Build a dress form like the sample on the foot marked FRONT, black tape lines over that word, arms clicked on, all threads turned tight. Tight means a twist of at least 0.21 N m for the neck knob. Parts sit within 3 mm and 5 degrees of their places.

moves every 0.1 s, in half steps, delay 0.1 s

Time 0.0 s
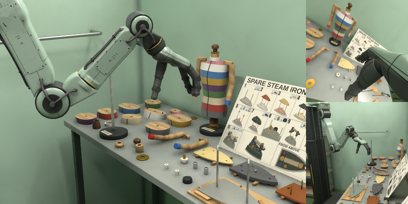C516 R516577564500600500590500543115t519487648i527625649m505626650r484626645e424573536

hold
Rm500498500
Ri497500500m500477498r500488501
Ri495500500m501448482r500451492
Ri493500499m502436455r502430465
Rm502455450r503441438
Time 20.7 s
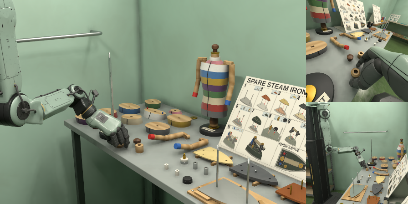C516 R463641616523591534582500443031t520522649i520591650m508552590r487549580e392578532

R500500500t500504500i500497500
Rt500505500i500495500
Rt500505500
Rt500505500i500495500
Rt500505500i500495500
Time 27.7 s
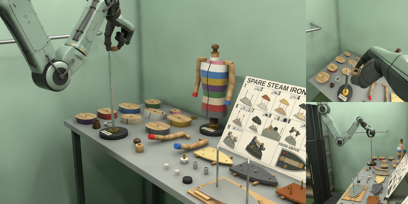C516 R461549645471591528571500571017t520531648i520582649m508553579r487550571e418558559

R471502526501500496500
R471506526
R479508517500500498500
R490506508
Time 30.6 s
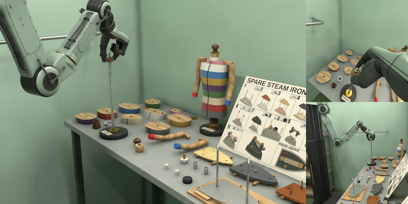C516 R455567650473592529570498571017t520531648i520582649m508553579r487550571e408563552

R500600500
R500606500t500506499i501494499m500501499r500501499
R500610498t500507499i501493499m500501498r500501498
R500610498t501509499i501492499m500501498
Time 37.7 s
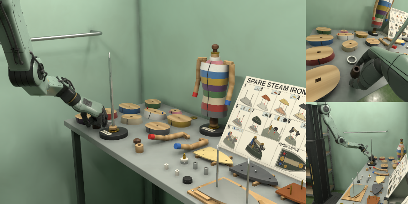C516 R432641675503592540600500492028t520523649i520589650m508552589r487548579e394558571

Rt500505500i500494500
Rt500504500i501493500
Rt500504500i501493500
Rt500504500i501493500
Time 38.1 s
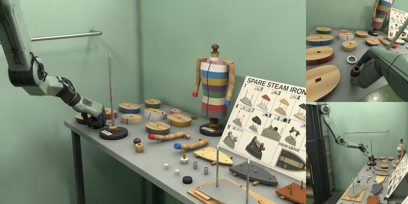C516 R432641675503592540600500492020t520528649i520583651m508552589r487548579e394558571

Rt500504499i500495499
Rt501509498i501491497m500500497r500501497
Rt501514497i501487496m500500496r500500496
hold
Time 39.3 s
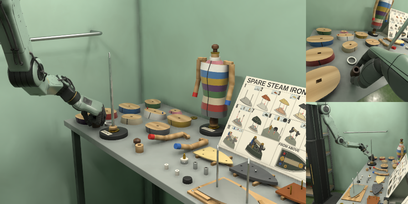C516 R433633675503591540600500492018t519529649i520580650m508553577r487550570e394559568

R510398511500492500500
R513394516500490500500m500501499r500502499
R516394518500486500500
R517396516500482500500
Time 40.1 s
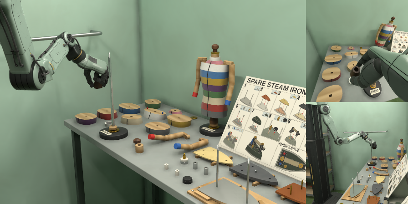C516 R438589680493591540599500515019t519529649i520580650m508554576r487552568e398559567

R522396493500470500500
R527398482500472500500
R531400473500472500500
R537410460500476502500
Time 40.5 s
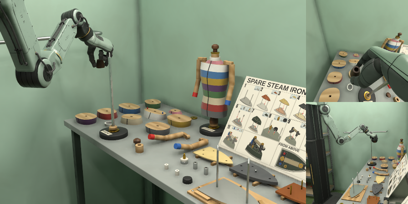C516 R443566678485591538593500537019t519529649i520580650m508554576r487552568e404558570

R543422445500480502500
R550438432500482500500
R554458423500482500500
R553478420500484502500
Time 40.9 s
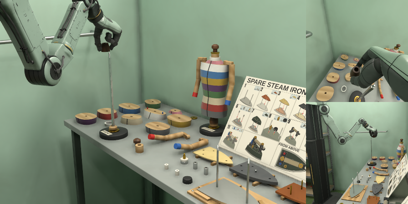C516 R452550665480591536586499551019t519529649i520580650m508554576r487552568e412557568

R547494427500486502500
R537504443498488501500
R525508459498490501500
R514506479
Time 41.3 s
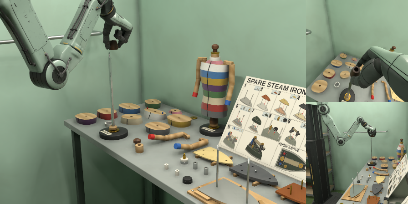C516 R461548650475591533580500560019t519529649i520580650m508554576r487552568e416558561

hold
R500500500
hold
hold
hold
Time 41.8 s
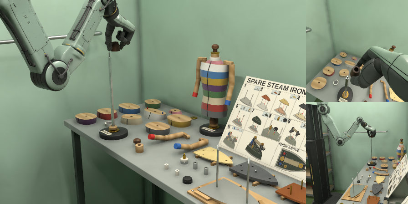C516 R462549648474591532579501561019t519529649i520580650m508554576r487552568e416558561

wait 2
R482500508498498500500
R466502512498498501500
R468504513498500501500
R477506509498500501500
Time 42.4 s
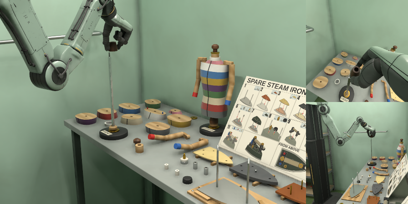C516 R457549650474592531579502562019t519529649i520580650m508554576r487552568e414559562

R489504503
hold
hold
hold
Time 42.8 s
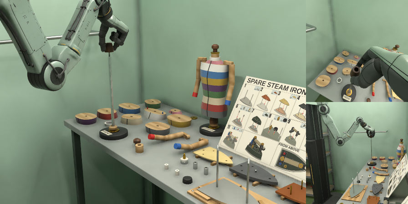C516 R456550651473592530579503562019t519529649i520580650m508554576r487552568e414559562

R500500500
R500504500
R500510500
R500510500
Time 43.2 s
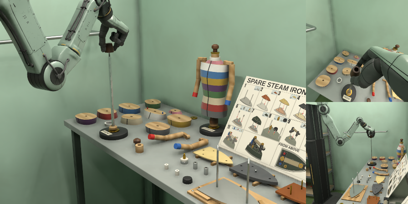C516 R456551651473592530579503562019t519529649i520580650m508554576r487552568e414559561

R500510500
R500510500
R498510500
R500510500
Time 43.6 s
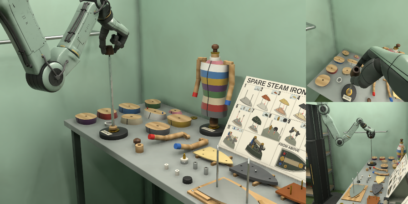C516 R456553651473592530579503562019t519529649i520580650m508554576r487552568e413560560

R500510500
R500510498
R500510500
R500510500
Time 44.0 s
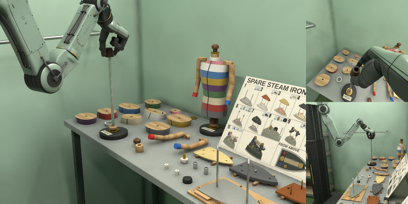C516 R456555651473592530579503562019t519529649i520580650m508554576r487552568e412560559

R500510500t503514497i501488497
hold
hold
hold
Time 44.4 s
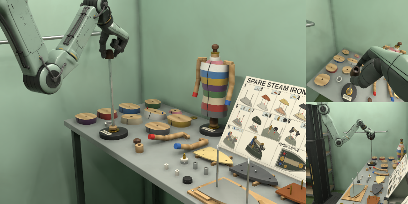C516 R456557651473592530579503562019t521529649i520581650m508554576r487552568e411561558

R500522500
R500546500
R500568500
R500584500
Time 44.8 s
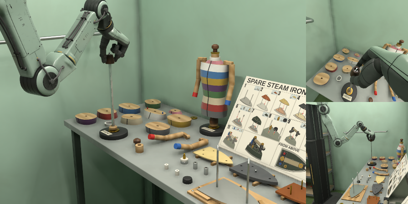C516 R456566651473592530579503562019t521530649i520581650m508554576r487552568e408562554

R500596498
R500600498
R498604500
R498604500
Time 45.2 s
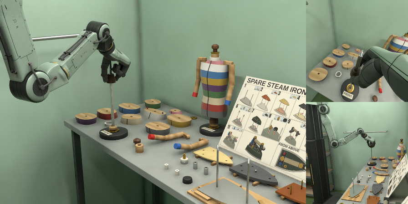C516 R456591651473592529578503562019t521530649i520581650m508554576r487552568e402565546

R500604500
R500604500
R500602500t500513497i502487497
R500600498
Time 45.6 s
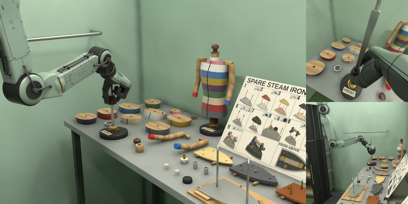C516 R456611651473592529578503562019t521530649i520580650m508554576r487552568e400565542

R500588498
R500574500
R502554500
R500536500
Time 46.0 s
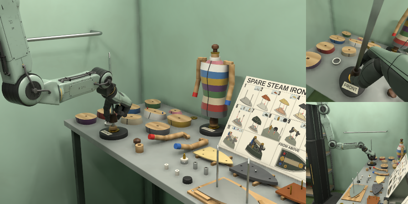C516 R456629651473592530578503562019t520530649i520581650m508554576r487552568e400565542

R500518500
Rt500510498i501490498
Rt500503499i500497499
Rt500499500i500501500
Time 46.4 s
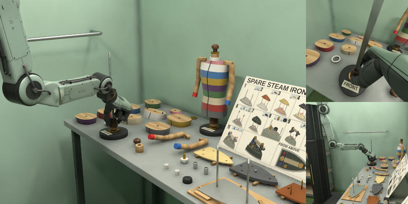C516 R456630651473592530579503562019t520529649i520581650m508554576r487552568e400565543

hold
Rt500499500
Rt500499500i500501500
Rt500497500i500503500
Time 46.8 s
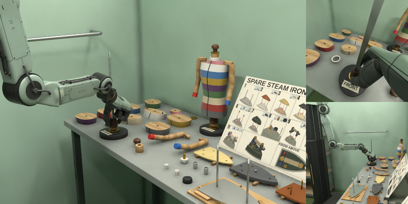C516 R456630651473592530579503562022t520528649i520583650m508554576r487552568e400565543

Rt500493500i500508500m500499504r500498503
Rm500498508r500497507
Rt500496500m500498509r500497508
Rm499499508r500499507
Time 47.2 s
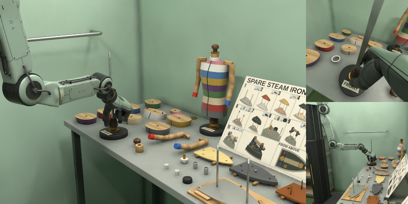C516 R456630651473592530579503562031t520521649i520590650m508552584r487549575e400565543

Rm499500506r500500505
hold
Rt500501500r500500502
hold
hold
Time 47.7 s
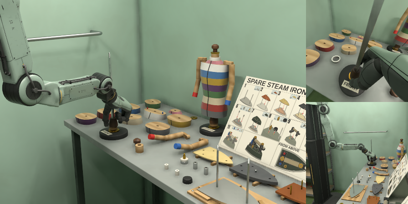C516 R456630651473592530579503562031t520521649i520591650m508552589r487549579e400565543

R522482477t499496500i499503500
R548466456500502500500t499493500i499507500m500500501
R570468468500506500500t500490500i500510500
R589478491500508500500t500489500i500511500
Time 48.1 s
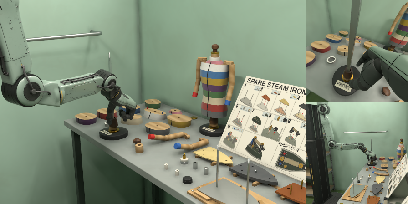C516 R465625644474592531580502560040t519515649i519598650m508552589r487549579e401565541

R598492518500512498500t500489500i500511500
R598506537500514498500t500489500i500511500
R596510545500516498500t500489500i500510500
R595508542501516496500t500489500i500510500
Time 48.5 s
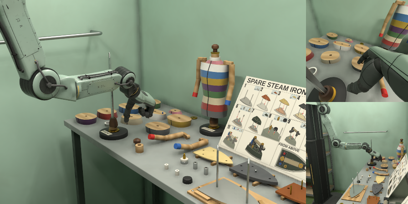C516 R489625652478591534586502551065t519499649i519614650m508552590r487549579e415561553

R584514535501514496500t500492500
R569522530500512498500
R542530521500508498500
R520532511
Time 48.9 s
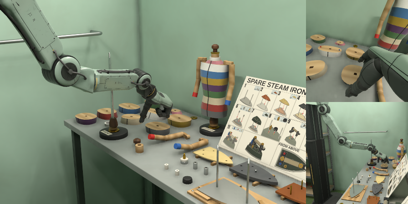C516 R502631658481591536589501545073t519493649i519619650m508552590r487549579e427554564

R505522503
R500506500500502498500
hold
hold
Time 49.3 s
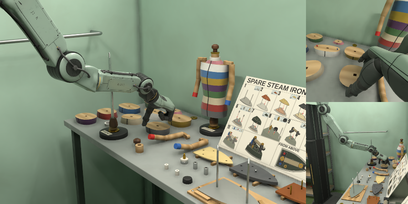C516 R503632658482591536590500544073t519493649i519619650m508552590r487549579e429553565

hold
hold
hold
hold
R500510498
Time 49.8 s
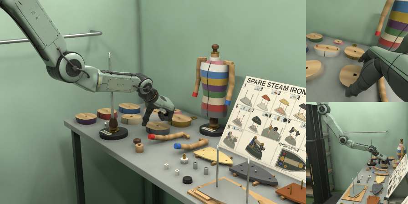C516 R503632658482591536590500544073t519493649i519619650m508552590r487549579e428553565

R499522498
R500526498
R500526500
R500522500
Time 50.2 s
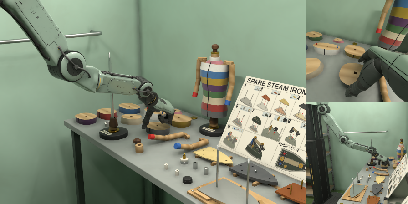C516 R503638657482591536590500544073t519493649i519619650m508552590r487549579e430551566

R500516500
R500508498
hold
hold
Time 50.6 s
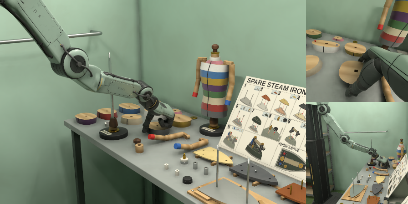C516 R503640657482591536590500544073t519493649i519619650m508552590r487549579e431550567

Rt500503500
Rt500505500i500498500
hold
Rt500504500i500498500
Rt500504500i500497500
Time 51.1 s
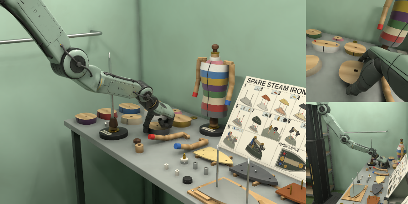C516 R503640657482591536590500544063t520501649i519614651m508552590r487549579e431551567

Rt500504500
Rt500504500
Rt500504500i500498499
Rt500504500
Rt500499500i500497500
Ri500495500
Rt500503500
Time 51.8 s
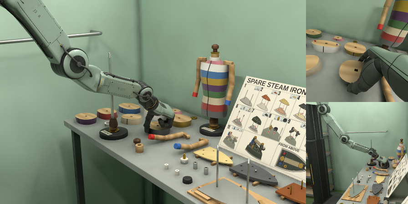C516 R503640657482591536590500544059t520503649i519610650m508552590r487549579e431551567

Rt500512500i500489501m500500497r500500498
Rt500520500i501484501m501500496r500500496
Rt501520500i502481501
Rt501521499i502480500m500500496r500500497
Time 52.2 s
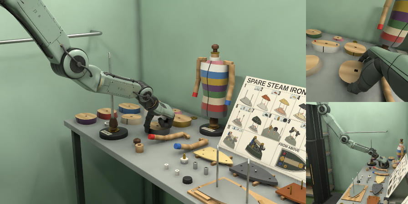C516 R503640657482591536590500544055t519505649i520608650m508552586r487549576e431551567

Rm500500496r500500497
Rm500500496r500500497
Rm500500496r500501497
R500484502i501481500m500500496r500501497
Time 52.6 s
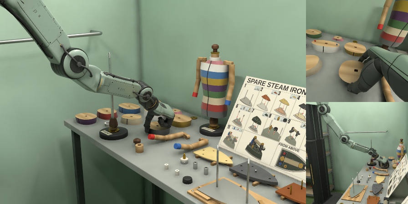C516 R503640657482591536590500544055t519506649i520607650m508552581r487549572e431551567

R500454500
R496428499m500501497r500501497
R489418495
R483416494
